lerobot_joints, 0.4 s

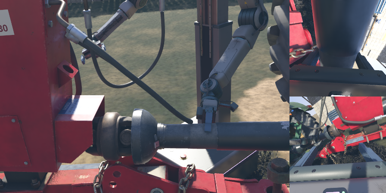R joints -11 29 65 -50 73 -100, 413 -344 812, 51 85 -7, 78 -50 -38, 110. L joints -11 11 69 -82 -28 25, 465 457 695, 73 53 -43, 29 33 90, 86. Torso joints 890. Camera 1199 1103 1315, -54 -72 -42, -77 63 -9
{"right_j1.pos": -11.2, "right_j2.pos": 29.1, "right_j3.pos": 65.4, "right_j4.pos": -49.8, "right_j5.pos": 73.3, "right_j6.pos": -100.2, "right_grip.pos": 100, "left_j1.pos": -10.6, "left_j2.pos": 11.1, "left_j3.pos": 68.6, "left_j4.pos": -81.5, "left_j5.pos": -27.7, "left_j6.pos": 25.4, "left_grip.pos": 78, "t1.pos": 889.8}

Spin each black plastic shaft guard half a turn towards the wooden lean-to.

{"right_j1.pos": -11.3, "right_j2.pos": 29.1, "right_j3.pos": 65.6, "right_j4.pos": -49.8, "right_j5.pos": 73.2, "right_j6.pos": -100.2, "right_grip.pos": 100, "left_j1.pos": -11.5, "left_j2.pos": 15.1, "left_j3.pos": 76.8, "left_j4.pos": -31.6, "left_j5.pos": -29.7, "left_j6.pos": -16.1, "left_grip.pos": 71, "t1.pos": 889.9}
